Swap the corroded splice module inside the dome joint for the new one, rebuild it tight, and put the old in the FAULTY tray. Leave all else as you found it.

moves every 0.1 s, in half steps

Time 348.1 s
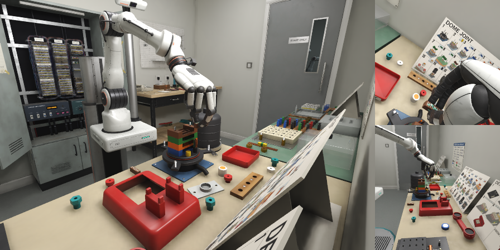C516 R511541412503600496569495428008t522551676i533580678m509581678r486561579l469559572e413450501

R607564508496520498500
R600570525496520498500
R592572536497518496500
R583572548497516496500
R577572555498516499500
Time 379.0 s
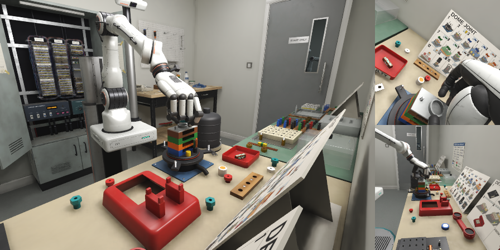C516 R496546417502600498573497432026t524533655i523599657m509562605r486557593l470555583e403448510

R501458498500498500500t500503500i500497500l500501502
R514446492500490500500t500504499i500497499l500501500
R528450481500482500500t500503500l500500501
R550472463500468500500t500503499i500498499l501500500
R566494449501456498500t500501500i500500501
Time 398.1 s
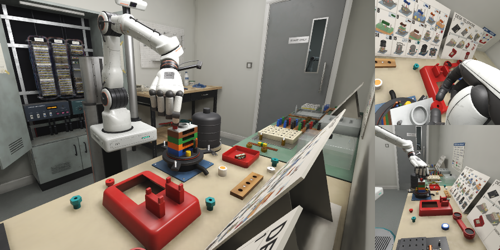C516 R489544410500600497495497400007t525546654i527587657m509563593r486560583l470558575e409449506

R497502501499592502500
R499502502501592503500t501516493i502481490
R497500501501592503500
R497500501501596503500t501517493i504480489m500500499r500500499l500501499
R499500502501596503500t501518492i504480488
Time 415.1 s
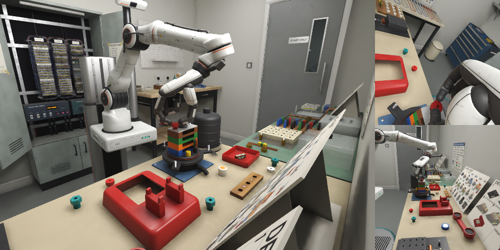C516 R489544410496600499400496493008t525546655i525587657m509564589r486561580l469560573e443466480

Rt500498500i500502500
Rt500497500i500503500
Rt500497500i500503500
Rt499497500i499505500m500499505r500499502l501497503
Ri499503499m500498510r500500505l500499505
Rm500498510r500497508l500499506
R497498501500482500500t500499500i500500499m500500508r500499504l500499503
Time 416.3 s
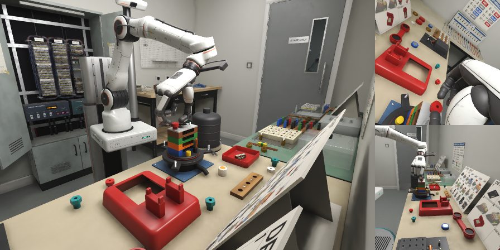C516 R489544410496600498424496435015t524541655i524593656m509561605r486556592l470555583e428455494

R496498503499406497500l500501501
R496498503499406497500
R496498503499404497500
R496496503500414496500
R497496501500434496500
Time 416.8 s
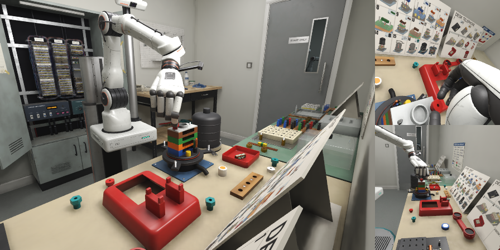C516 R489544410499600498509498400015t524541655i524593657m509561605r486557594l470556584e407449508

R498496499499450497500
R498498499499456497500
R496498500500458496500
R496496500500458496500
R496498498499460497500
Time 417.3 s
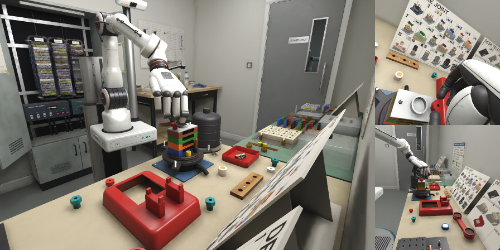C516 R489544410501600497550497414015t524541655i524593657m509561605r486557594l470556584e402448511

R498498499501462498500
R498498499501464498500
R498498499501464498500
R498500499501464498500
R498498499501462498500
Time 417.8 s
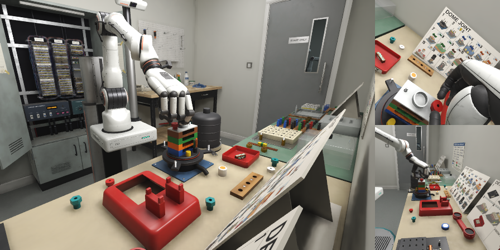C516 R489544410501600497577497436015t524541655i524593657m509561605r486557594l470556584e403448509

R500498500502456496500
R500498500502454496500
R498498499501454498500
R498498499501452498500
R500500500503442499500
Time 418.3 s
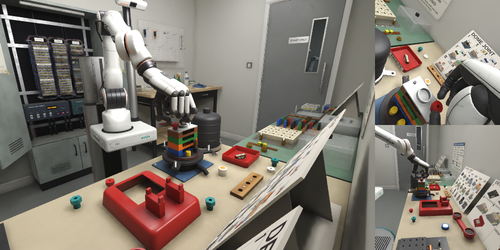C516 R489544410503600498597497474015t524541655i524593657m509561605r486557594l470556584e407449501

R498500499503430499500
R498500499503424499500
R498500499504414500500
R498502499504412500500t500502500i500498500
R498504499504440500500t500505500i501495500
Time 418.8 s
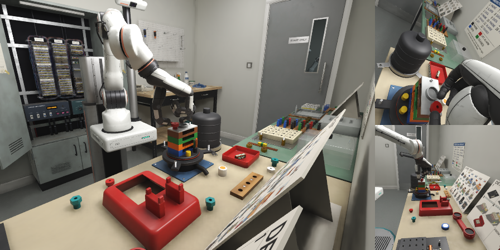C516 R489544410504600500589497546015t524541655i524592657m509561605r486557594l470556584e416456480

R499504502504476502500
Ri501495500
R499500502502502501500t500498500i500495500
Rt500497500i500495500
R497500501502506501500t500501499i500497499
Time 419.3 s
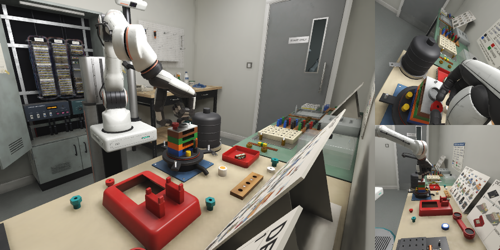C516 R489545410503600502584497555009t524543655i525586657m509561605r486557594l470556584e418458476

R496500500500538500500t500503499i500497498m500500498r500500498l500500498
R495500502499576502500t501506499i501496498m500500497r500500497
R494498503497590501500m500500496r500500497l501500497
R496500503498584499500i501494498m500500497r500500497l501501498
R496500503496578498500t501505498i501493497m500500497r500501497l501501498
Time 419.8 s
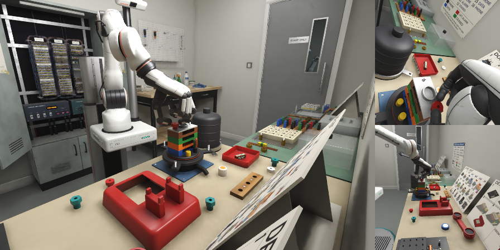C516 R489545410503600501600497498008t524545654i525587657m509562601r486557590l470556581e410451493

R496500503496566500500l500501498
R496500503497552501500t500506498i501492497m500500498r500501498
R496502503497548501500
R495502502497548501500t501507498i502491496m500501498r499500498l500500499
R495502502497544501500
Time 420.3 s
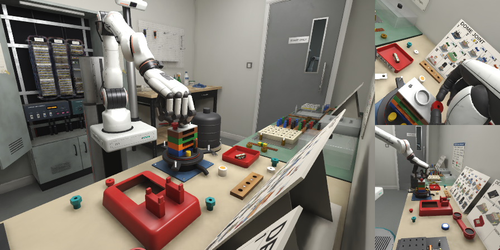C516 R489544410502600499586498448008t524545654i525587657m509562598r486558587l470557579e405449506

R495502502497542501500t501508497i502489495m500500498l500500498
R495502504497538501500
R495502504497536501500t500509496i501488494m500500498r500501498
R496502503500536500500
R496502503500538500500t501510496i502487494l501501499
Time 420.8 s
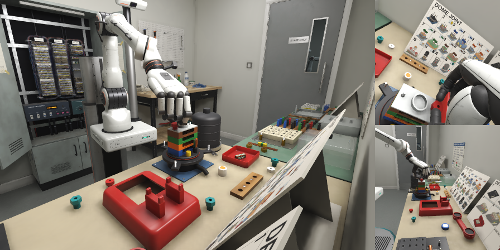C516 R489544410502600498562497421008t525546654i525587657m509562596r486559585l469557577e402448511

R495502504499538502500
R495502504499540502500t501511496i503486493m500500499r500501499l501501499
R496502503499542502500
R496502503499544502500t501512495i503484492m500500498r500501498l500500499
R496502503499544502500
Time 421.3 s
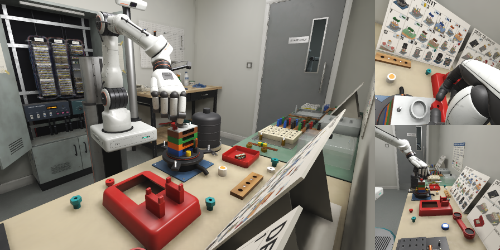C516 R489544410501600497528497404007t525546655i526587657m509562594r486560584l469558576e404448510

R496502503499554502500
R496502503499572502500t501514494i502483491m500501498r500500499l501500499
R496502503499588502500
R498500504499592502500t500515493i502482490r500501498l501501498
R499500502501594503500
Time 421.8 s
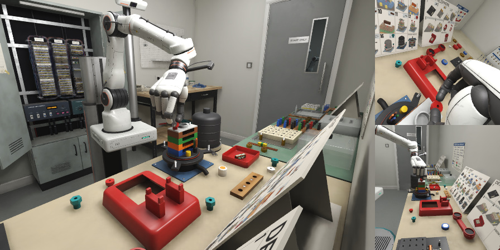C516 R489544410499600496460496408008t526546655i525587657m509563592r486560582l470558575e417451501

R497500501501596503500t500516493i504481490m500500499
R499500502501596503500
R499500502499596502500t500517492i504480489m500500498r499500499l500500499
R500500500499596502500
R499500502502578501500t502518491i502479488r499501498
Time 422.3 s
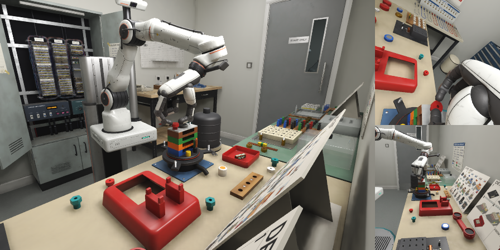C516 R489544410496600498403496475008t524546655i527587658m509563590r486560581l469559573e440463484

R499500502502542501500
Rt501511495i502487493r500500499
R498498504t499502499i501498499r500499501
Rt499499500i501501500
R499496502t499498500i501502500
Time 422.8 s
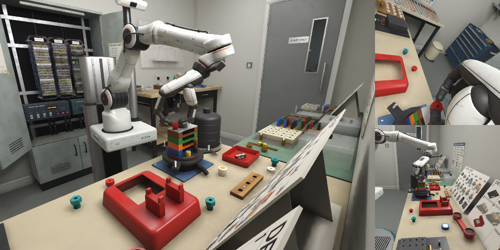C516 R489545410496600499400496493008t525545654i526587658m509563590r486560580l469559573e443466480

Rt499497500i501503500
Rt499497500i500503500
Rt499496500i499505499m500499505r500499503l500499502
Rt500498500i499503499m500499508r501496505l500499505
Ri499502499m500500508r500498508l500498504
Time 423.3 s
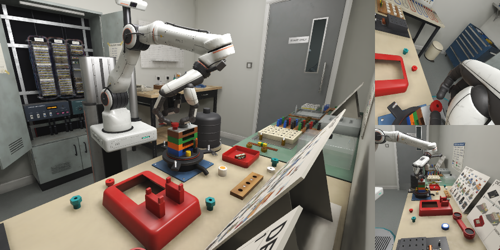C516 R489544410496600500400496493015t524541654i526592657m509563592r486559582l469558574e443466480

R497498501501486498500i499500500m500500509r500499507l501498507
R496498500501450498500m500499508r500499505
R495496502500418500500r500500503l501499506
R495494504498406499500r500500503l501500502
R498496504499402497500l501500502
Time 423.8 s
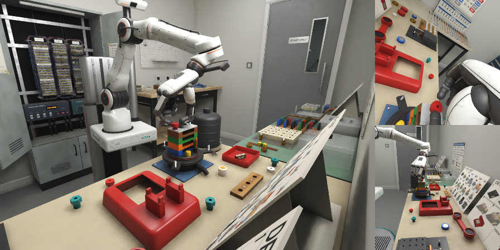C516 R489544410496600498417496444015t524541654i525593657m509561605r486557592l469556583e433457491

R499498502501404498500r500501502
R497498501499406497500
R495496502499408497500r500500501
R495496504499410497500
R496498503500412496500
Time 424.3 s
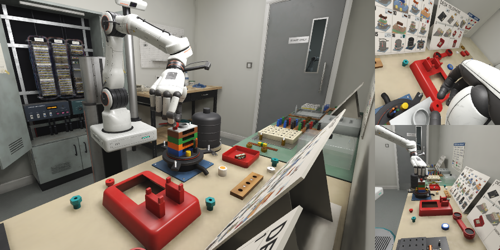C516 R489544410498600498489497401015t524541654i525593657m509561605r486557594l470556584e411449505

R497498501500424496500
R496496498497446496500
R498496499497458496500
R497498501500462496500
R497496501502462496500
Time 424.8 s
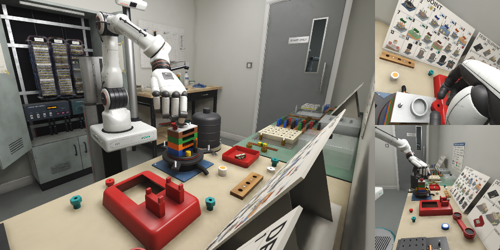C516 R489544410500600497542497409015t524541654i525593657m509561605r486557594l470556584e402448511

R498498499501462498500
R498498499499462497500
R496498498499462497500
R496498498501464498500
R498500499501464498500
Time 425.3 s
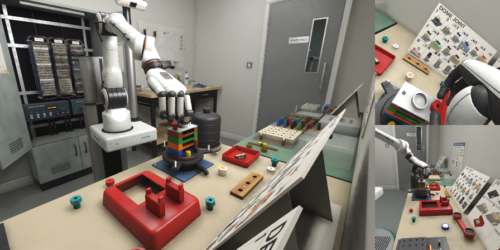C516 R489544410502600497571497430015t524541654i525593657m509561605r486557594l470556584e402448510

R500500500501464498500
R500498500501464498500
R498498499503458499500
R498498499503452499500
R498498499502448496500
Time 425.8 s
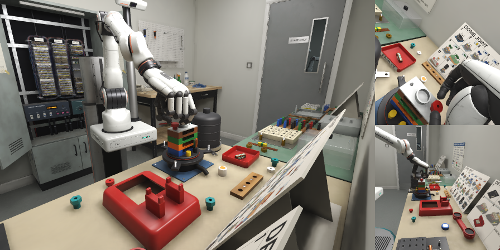C516 R489544410502600498592497462015t524541654i525593657m509561605r486557594l470556584e406449504

R500498500502446496500
R498498499503438499500
R498498499502426501500
R498500499503416499500
R500502500504408500500
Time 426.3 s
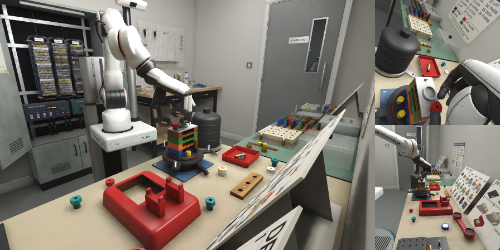C516 R489544410504600499597497524015t524541654i525593657m509561605r486557594l470556584e413453487

R498504499504404502500t500501500i500498500
R498504499505434503500t500505500i500495500
R499504502505472503500i500495500
Ri500494500
Rt500498500i501494499
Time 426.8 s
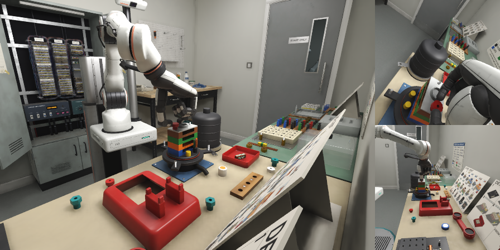C516 R489545410503600502575497567008t524545655i525588657m509561605r486557594l470556584e421460473

Ri500498499
R497500501500504500500t501502499i501496498m500501499r500500498l500500499
R496500500500532500500t501504499i501495498m500501497r500501497l500500498
R496498503500568500500r500501497l500500497
R496498503498590499500m500500497r500501497
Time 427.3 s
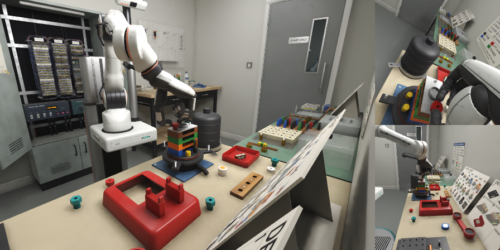C516 R489545410502600502588497546008t524544654i525586657m509562602r486558591l470556582e417457479

R495498502497592501500
R495500502497588501500
R496500503496576498500t501504499i501495498m500500499l501501499
R495500504496564498500
R495500504496556500500t501505498i501493497m500500498r500500498l500501498
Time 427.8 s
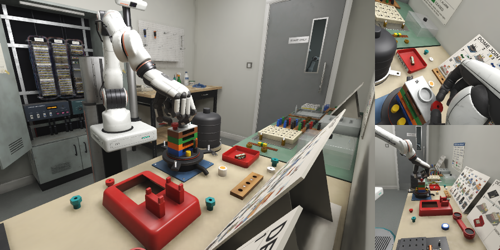C516 R489545410503600501596497473008t524545654i525586657m509562600r486558589l470557581e408449500

R495502504497554501500
R495502504497548501500t501505498i501492496m500500498
R495502504497542501500t501506498i501491496r499501498l501500499
R496502503497538501500i502490495m500500498
R496502503497536501500t501507498l501500499
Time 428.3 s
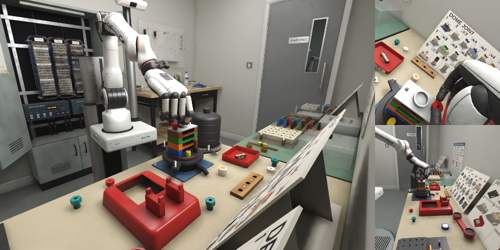C516 R489544410503600499576497435008t524545654i525587657m509562598r486558587l470557579e403448509

R495502504497536501500i502489495r500500499l500500499
R495502504499536502500t501508497m500500499
R496502503499536502500t501508497i502487494m500500499r500501498l500500499
R496502503499538502500
R495502504499540502500t501510496m500500498l501501499
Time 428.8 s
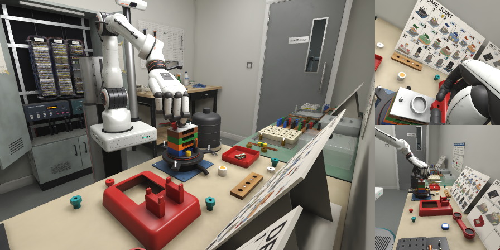C516 R489544410502600497550497413007t525546654i525587657m509562596r486559585l469557577e402448511

R495502504499540502500i503486493r500500499l501501499
R496502503499540502500
R496502503499540502500t501511496i502484492m500501499r500500498l500500499
R498502504499554502500
R498502504499574502500t501512495m500501498r500501498l500500499
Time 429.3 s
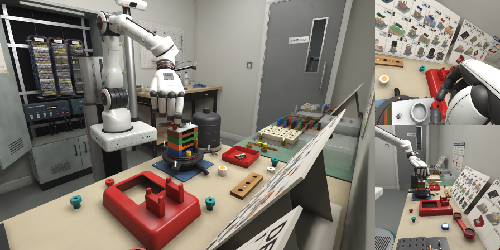C516 R489544410501600497511497401008t525546654i525587657m509563594r486559583l469558576e406448508

R496502503499586502500t501513495i504483491
R496502503499590502500
R499500502499592502500t501514494i504482490m500500499l501501499
R499500502501594503500
R500500500501596503500t501516493i501481489m500500499r500501498l501501498
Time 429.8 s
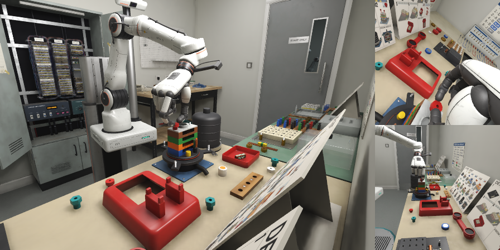C516 R489544410499600497440497420008t525546654i527586657m509563592r486560582l469559575e426454496

R500500500501596503500
R500500500501596503500
R499500502502586501500t501518492i504480488m500500498l500500499
R499500502502550501500
Rt501512495i503485492
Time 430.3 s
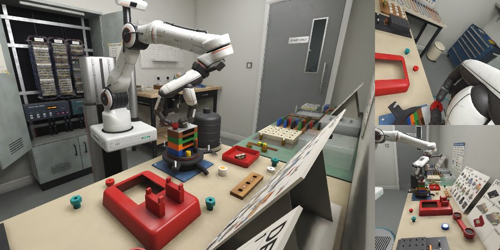C516 R489545410497600500400497492008t524546654i525587657m509563590r486561580l469559573e443466480

R499498502t501504499i501495498m500500501
R499498502500500500500t500499500i500501500l500500501
Rt500498500i500502500
R499498502t500497500i500502500m500500501
Rt500497500i499503500l501500500
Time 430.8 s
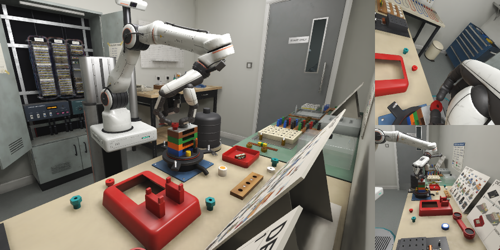C516 R489545410496600500400496493011t525543654i525589658m509563591r486561580l468559573e443466480

Rt500496500i499506499m500499503r500499502l501499502
Rt500498500i499505499m500499508r500500505l501498504
Ri500502499m500500509r499500506l501496505
R497498501500492500500m499500509r499499506l501498507
R497496501500456500500m499500506r499500505l500500505
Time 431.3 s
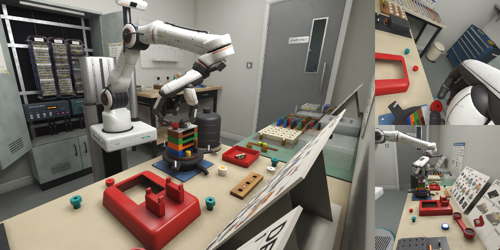C516 R489545410496600500401496487016t524541654i524593656m509562602r485560588l469555580e443466480

R496496503500420500500m500499504r500500503l501500505
R495494504501404498500r500500503
R496496503501404498500i500499500m500500502l501500502
R497498501499402497500r500499502l500500501
R496498503499406497500r500499501
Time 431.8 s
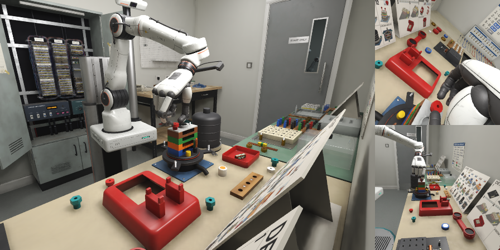C516 R489545410497600498448497415015t524541654i524593657m509562605r485559592l470556584e425453496

R496496503499408497500r500499501
R496496503497412496500r500499501
R496498503500416496500r500499501
R496498503500426496500r500499501
R496496498497444496500r500499501
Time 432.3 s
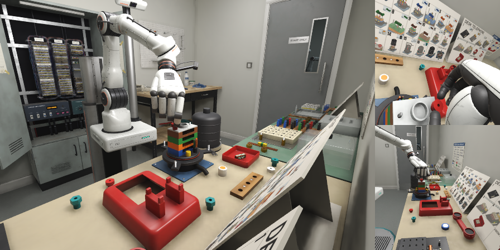C516 R489545410499600498516498401015t524541654i524593657m509562605r486558593l469555584e406448508

R496496498499456497500
R497498501501460498500
R497498501500460496500
R498498499500462496500
R496498498501462498500
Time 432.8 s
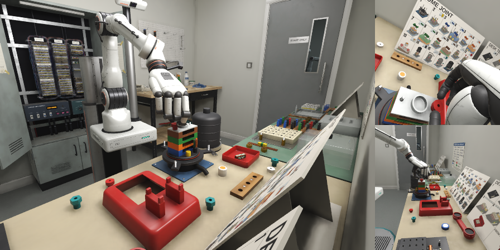C516 R489544410501600497555497417015t524541654i524593657m509562605r486557594l469555584e402448511

R498498499501464498500
R498498499501464498500
R498498499501464498500
R498498499501464498500
R498498499501462498500
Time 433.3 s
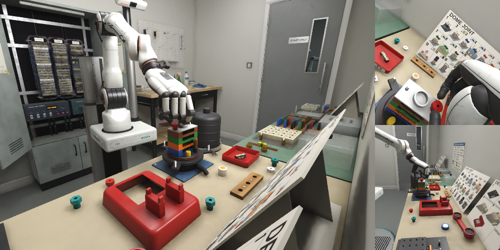C516 R489544410501600497578497438015t524541654i524593657m509562605r486557594l469555584e403448509

R497500501501458498500
R499500502502452496500
R500498500502450496500
R499498497503450499500
R498498499503442499500
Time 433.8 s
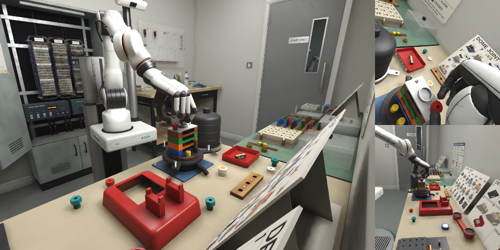C516 R489544410503600498599497483015t524541654i524593657m509562605r486557594l469555584e407449500

R500498500503428499500
R498500499503418499500
R498502499504410500500
R498504499504406502500
R500504500504430502500t500505500i501495500
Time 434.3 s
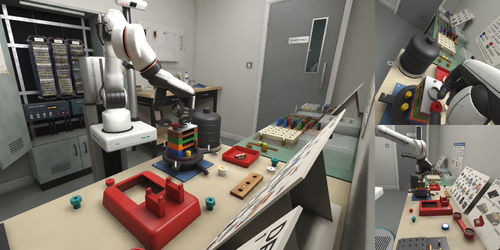C516 R489544410504600500585497553015t524541654i524593657m509562605r486557594l469555584e417457478

R499504502505470503500
Ri500495500
Rt500502500i500495500
R497500501502502501500t500497500i500495500
Rt501501499i501496498m500500499r500500499
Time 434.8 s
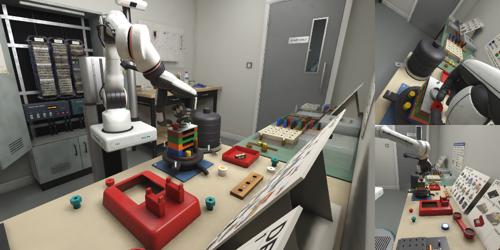C516 R489545410502600502577497563009t524544654i525587657m509562605r486557594l469555584e420460474

R497500501500526500500m500500498r500500498l501500499
R497500501500564500500t501504499i501495498m500500497r500500497l501500498
R496498503498590499500t500504499i500496499m500500497r500500497
R496498503497592501500l500501498
R495500504497590501500
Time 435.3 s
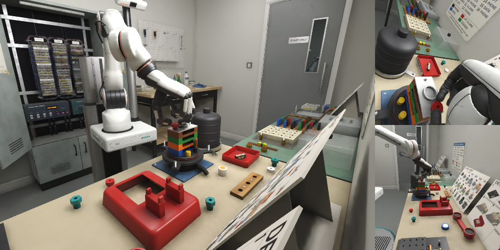C516 R489545410502600502600498504008t524545654i525586657m509562602r486557591l470556582e412452488

R496500503496578498500t501505499i501495498m500500499r500501498
R496500503496560498500
R495502502496554500500t501505498i501493497m500500498l501500499
R496502503497552501500
R496502503497550501500t501506498i501492496m500500498r500500498l501500498
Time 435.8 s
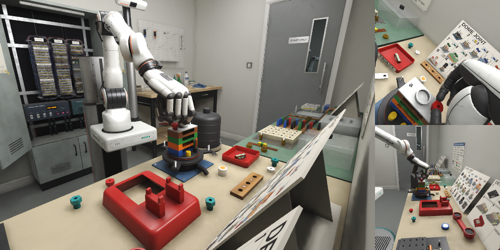C516 R489545410503600500587497450008t524545654i525587657m509562600r486558589l470556581e405449505

R496502503497542501500
R496502503497538501500t501507498i502490496m500500499
R496502503497538501500
R496502503497536501500t501508497i502489495m500500499r500501499l500500499
R495502504499536502500
